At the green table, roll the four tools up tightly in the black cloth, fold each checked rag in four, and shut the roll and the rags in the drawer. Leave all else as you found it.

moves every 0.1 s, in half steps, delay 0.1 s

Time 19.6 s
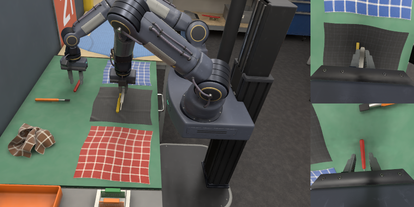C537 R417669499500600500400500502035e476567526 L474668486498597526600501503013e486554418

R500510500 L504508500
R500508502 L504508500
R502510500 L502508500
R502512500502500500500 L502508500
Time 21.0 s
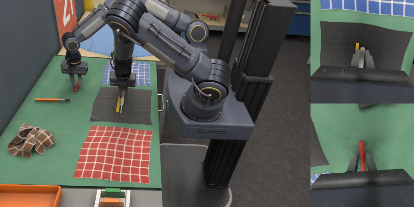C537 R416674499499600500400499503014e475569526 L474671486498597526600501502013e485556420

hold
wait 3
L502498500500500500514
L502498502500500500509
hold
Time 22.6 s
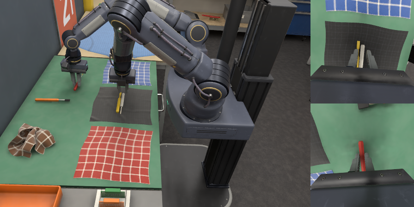C537 R416669499499600500400499503013e477566526 L473661483498597526600502503026e490550410

R514462497 L485458419500486500500
R524464496500498498500 L480470403500482500500
R540470493 L477480398500482500500
R549476492500496500500 L475482396500482500500
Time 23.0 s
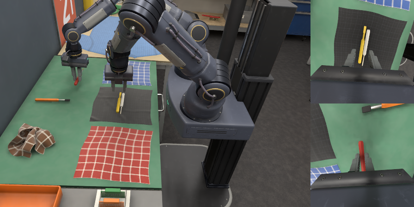C537 R420662498500600500400500501013e480560527 L470653465495596526599502513035e499544395

R557480489500496500500 L475484398500482500500
R561482485500496500500 L472484406500480500500
R564486477500496500500 L465488421500474500500
R570492468 L456492435502468502500
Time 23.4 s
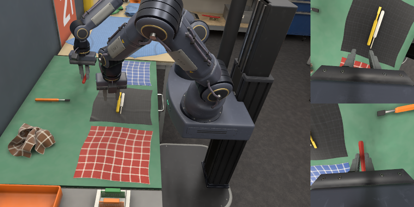C537 R431658496500600500400500499013e486551528 L464650445491596525596502527035e508543384

R573498458 L450496452502464502500
R576502451 L443496461502462504500e497508492
R576504447 L443498469504462504500e492510497
R578504445 L441498469504462504500
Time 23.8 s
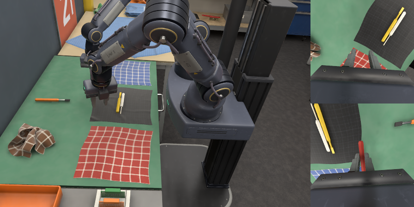C537 R446658487500600500400500498013e491546523 L453649436484596524586502550035e509544382

R576504447 L441498471504462502500
R574506448 L439496471504460504500
R564510452 L443498471504462504500
R557514457 L443498469502462504500
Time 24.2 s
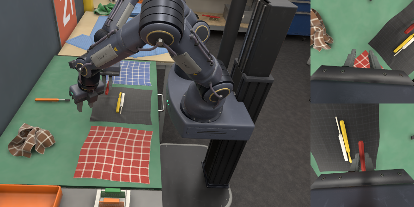C537 R461660476500600500400500498013e494542515 L441649429476595522569501572035e506545384

R543518464 L441498469502462504500
R534522469 L441496469504460504500
R526524474 L443498469504462504500
R520524478 L447498470502464504500
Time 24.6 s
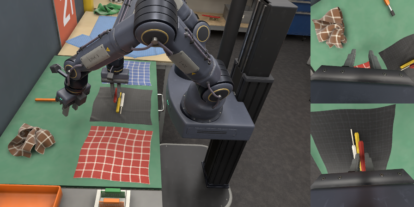C537 R469664468500600500400500498013e494543508 L428649423469594517547500588035e502546387

R513516487 L466498481502476502500
L488498495
hold
hold
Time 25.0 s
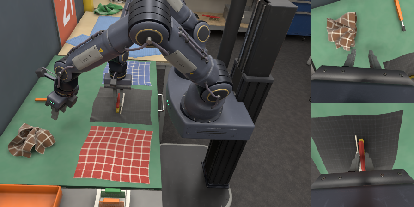C537 R471667466500600500400500498013e494544505 L422649419466593514534499594035e500547388

hold
hold
L504498502
L504498504
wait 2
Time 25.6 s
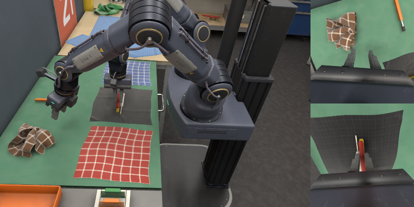C537 R471667466500600500400500498013e494544505 L423649420466593514535499594035e501547388

hold
R502500504
R502502504
R500506502
R502506500
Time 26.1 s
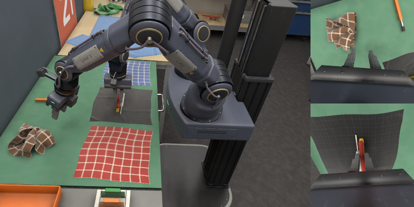C537 R471667466500600500400500498013e494545505 L423649420466593514535499594035e501547388

R502506502
R502504502
R500506502
R500506500
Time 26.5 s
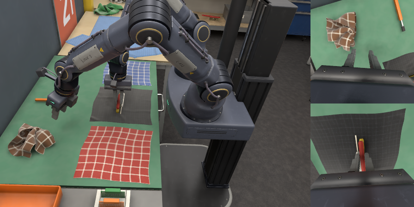C537 R471669466500600500400500498013e493545505 L423649420466593514535499594035e501547388

R502506502
R502504502
R502504502
hold
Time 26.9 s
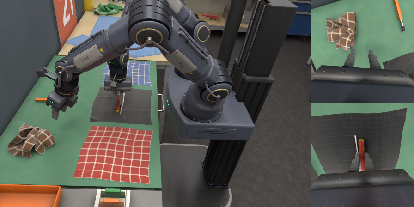C537 R471670466500600500400500498013e492546504 L423649420466593514535499594035e501547388

hold
hold
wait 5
R502498500500500500514
R502498500500500500508
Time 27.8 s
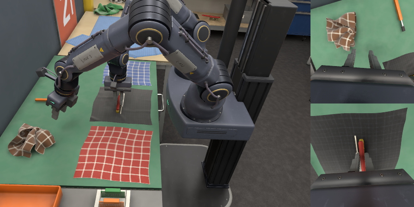C537 R471670466500600500400500498013e492546504 L423649420466593514535499594035e501547388

hold
R502500502
hold
hold
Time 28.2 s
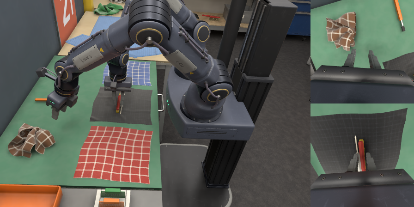C537 R471670466500600500400500498021e492546504 L423649420466593514535499594035e501547388

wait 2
R500470502 L493498507500496500500
R501444506 L485500511500494502500
R498432518500504500500 L481500516500492502500
R497444532500512500500 L481500516498492502500
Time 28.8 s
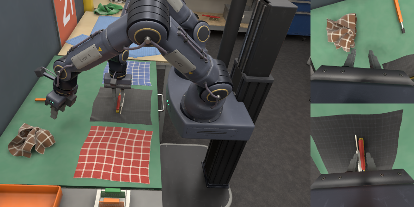C537 R471663467500600500400500498021e496541509 L420650421465593513532499595035e499548390

R492456553500522500500 L481500516498492500500
R490466569500532500500 L481500516500492500500
R485470582500538500500 L481500516500492502500
R485474586500540500500 L481502516500492502500
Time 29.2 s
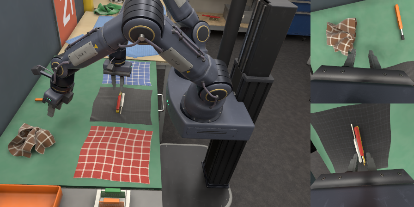C537 R469654478500600500401500516021e502536519 L416650424464593510527499596035e496549395

R485478584500540500500 L478500520500490502500
R486482577500540500500 L476502524500490502500
R485488565500538500500 L473506534500490502500
R485492555500538500500 L471508543500488502500
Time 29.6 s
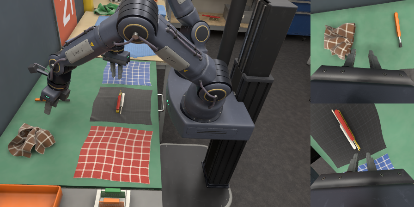C537 R465650494500600500409500542021e506533528 L411651428462592508520500598035e492551400

R484496548500540500500 L468510553500488502500
R486498543502540500500 L464510555500488502500
R485498541502538500500 L463512559500488502500
R485498541500538500500 L465512559500488502500
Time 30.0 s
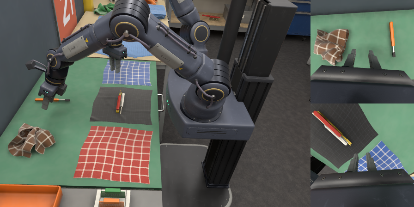C537 R462650504500600500425500566021e507532530 L404653439461592505512500599035e486555412

R485498541500538500500 L465512561502486504500
R487500541500538500500 L465512559502486504500
R485500541500538500500 L465512559502488502500
R485498541500538502500 L465512557500488502500
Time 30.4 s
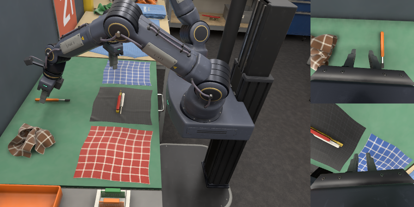C537 R459650513500600500445500584021e507533532 L396656451460591502502499600035e481563423

R485498539500538502500 L464514555500488504500
R487498539500538500500 L468516553500488504500
R485500541500540500500 L474518544502492502500
R485500541500540500500 L479522538
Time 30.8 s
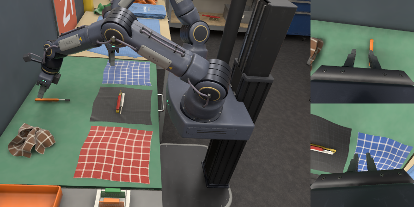C537 R455650521500600500470500595021e507533534 L389660462458591499494498600035e477572434

R485498541500540500500 L483524532500498502500
R487498537502536500500 L486524527
R494498525502522500500 L493516517
R499498508500508500500
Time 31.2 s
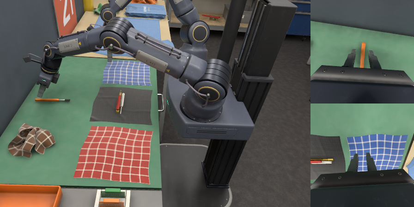C537 R452650529500600500497500600021e506534535 L385665469458591499492498600035e475580439

hold
R502498498
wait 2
L502498496
R504498496
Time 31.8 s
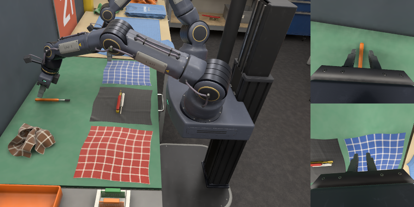C537 R452650530500600500498500600021e506534535 L385665469458591499492498600035e476580439

hold
L502498498
hold
hold
L496508498
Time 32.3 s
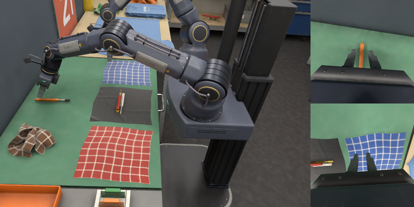C537 R452650529500600500497500600021e506534535 L385665469458591499492498600035e475580438

L492518499
L490524499
L490522499502500500500
L492524499
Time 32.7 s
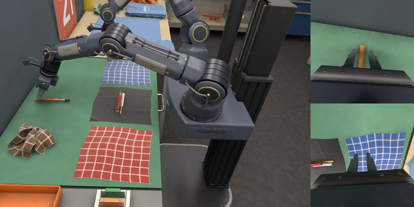C537 R452650529500600500497500600021e506534535 L383669468458591499492498600035e474586439

L492522499
L496514500
hold
hold
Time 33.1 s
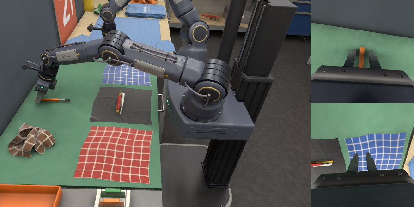C537 R452650529500600500497500600021e506534535 L382673469458591499492497600035e473590440

hold
L502496500500502500465
hold
hold
hold
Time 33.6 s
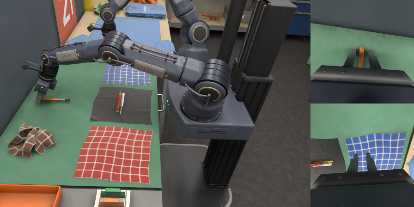C537 R452650529500600500497500600021e506534535 L382673469458591500493497600035e473590440

hold
hold
hold
hold
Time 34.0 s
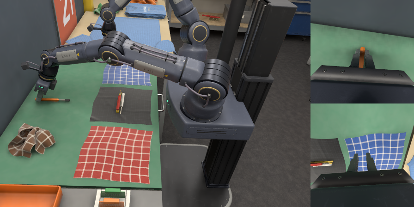C537 R452650529500600500497500600021e506534535 L382673469458591500493497600013e473590440

hold
L512464499498498502500
L526432500498500502500
L540422501500512502500
L550444502500526500500
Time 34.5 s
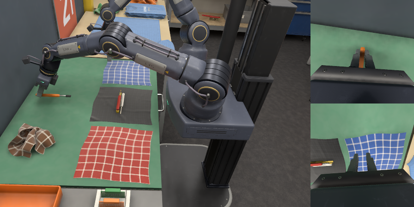C537 R452650529500600500497500600021e506534535 L386662469457590500496498600013e476577438

L556464501500534500500e516434450
L560474503500536498500
L564480503500536498500
L565482505500538500500
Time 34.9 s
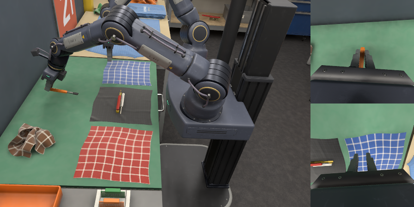C537 R452650529500600500497500600021e506534535 L398657470458590511521498598013e480564428

L564482503500538500500
L564482503500538498500
L566482502500538498500
L569482504500538500500
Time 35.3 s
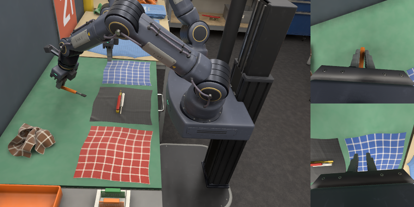C537 R452650529500600500497500600021e506534535 L411653470463590521546498589013e485556418

L567482504500538500500
L567484504500538498500
L571488508502538498500
L575494512502538500500
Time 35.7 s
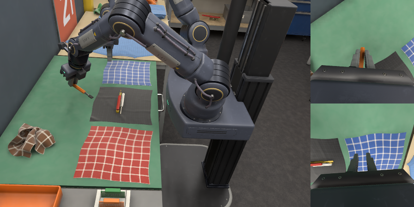C537 R452650529500600500497500600021e506534535 L424650472470590530568498573013e488552408

L580500517500538500500
L582504523500538500500
L585508527500538498500
L585510527500538498500
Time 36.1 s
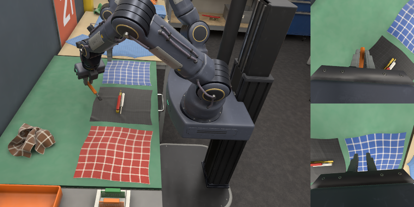C537 R452650529500600500497500600021e506534535 L441651476479590537585498552013e491551403

L587510529500538500500
L587510529500538500500
L587512527500538500500e493512491
L582512525500538498500
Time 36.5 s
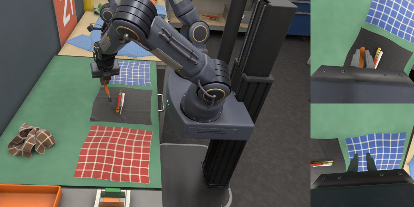C537 R452650529500600500497500600021e506534535 L458653482490590541596498528013e491552402

L574516522500536500500
L564520519500530500500
L547526512500520500500
L533532507500512500500
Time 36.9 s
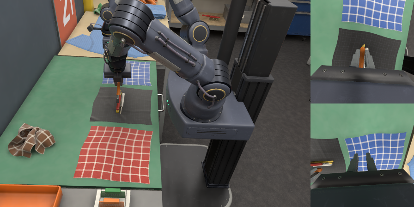C537 R452650529500600500497500600021e506534535 L471658485499590543600498507013e488554403

L520536502500508500500
L514536501500508500500
L508524499
hold
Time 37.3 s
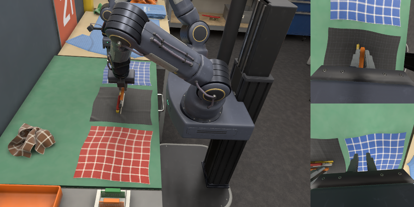C537 R452650529500600500497500600021e506534535 L474664486501590543600498502013e485558405

hold
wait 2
L500502500
L500504500
L502506500
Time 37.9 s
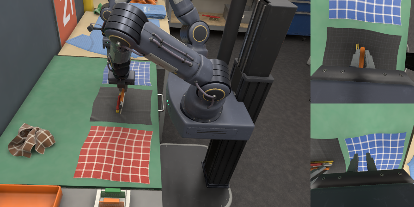C537 R452650529500600500497500600021e506534535 L474665486501590543600498502013e485558406

L502506498500500498500
L502508498
L500506498
L502506500
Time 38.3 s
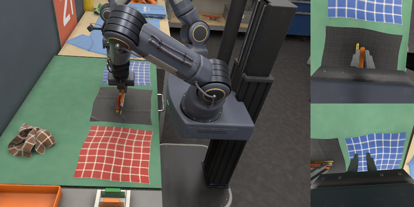C537 R452650529500600500497500600021e506534535 L474667486502590543600497502013e484559405

L502506500
hold
hold
hold
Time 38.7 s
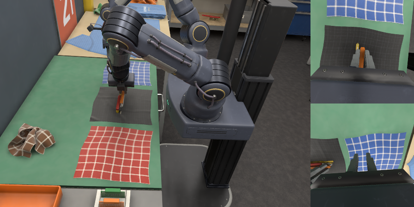C537 R452650529500600500497500600021e506534535 L474668486502590543600497502013e484560406

L502498500498500502515
L502498500498500502508
hold
hold
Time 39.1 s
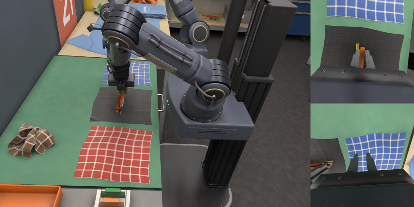C537 R452650529500600500497500600021e506534535 L474667486501591542600498502024e484559407

hold
L502500500
hold
hold
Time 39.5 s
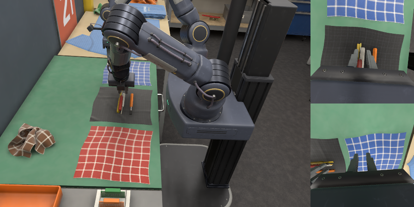C537 R452650529500600500497500600021e506534535 L474668486501591542600498502021e484559407

hold
hold
R499502492500488500522 L501476492
R498504482500476500500 L501456486
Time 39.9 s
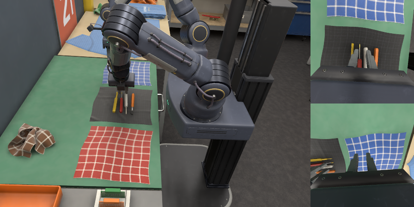C537 R452650529500600500497500600021e506534535 L474667486501591542600498502021e485558406

R500506476502468500500 L498448480502500500500
R500506474502468500500 L494454474500498498500
R500508474500468500500 L485466465494486495500
R500508472500470500500 L478478458487476493500
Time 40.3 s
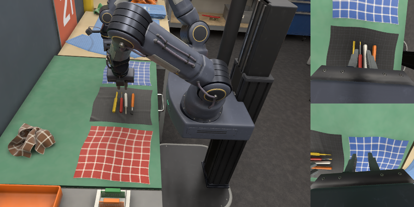C537 R452651524500600501476500597043e504535534 L473658481501591542600497503021e490554398

R499510468500470502500 L474488448483470491500
R499512464500470502500 L471492444483468491500
R499514464500470500500 L469494442483468491500
R499514464500470500500 L469496442483468491500
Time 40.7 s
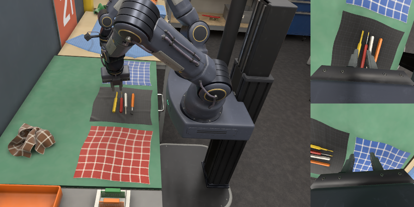C537 R451654518500600501455499589043e501537532 L467655471499595531596493525021e494549398

R499512466498470500500 L469500444481468492500
R501514466500470500500 L467504447481468492500
R499518466500476500500 L466508449481468494500
R499520466500482500500 L466514449482468496500e491504513
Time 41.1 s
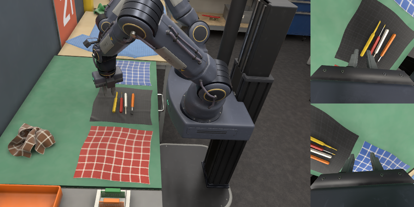C537 R451657511500600500437500578043e498539529 L460656459499598519588491547021e495548400

R499522468500488500500 L468518451480470498500e487508517
R499524470500492500500 L468520453480470498500
R499524470500494500500 L473524460482472498500
R500524472498494500500 L479528466486476497500
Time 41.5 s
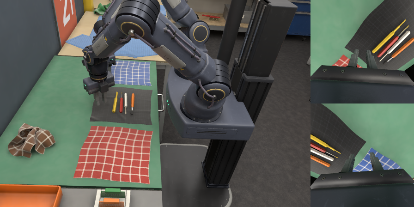C537 R450662504500600500431500572043e494543525 L453660449499600505575497566021e492549403

R499524470498494502500 L488534479492486499500
R500524474500494502500 L493536489
R500514482 L498524496
hold
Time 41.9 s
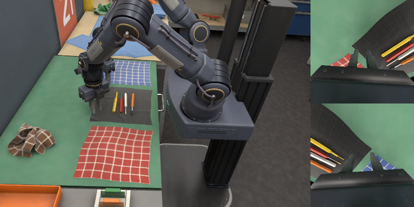C537 R450667499500600500428500569043e491545521 L450667446500600500569500572021e489553405

hold
hold
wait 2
R500500502 L502500502
hold
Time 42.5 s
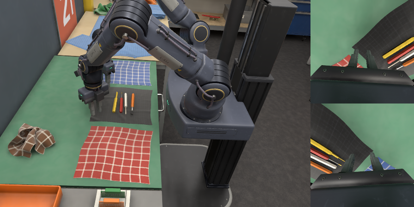C537 R450667498500600500428500569043e491546521 L450667446500600500569500572021e489553405

hold
R502498502
hold
R506496499500498500479 L502498500500500500522
R523488488500486500500 L501496492
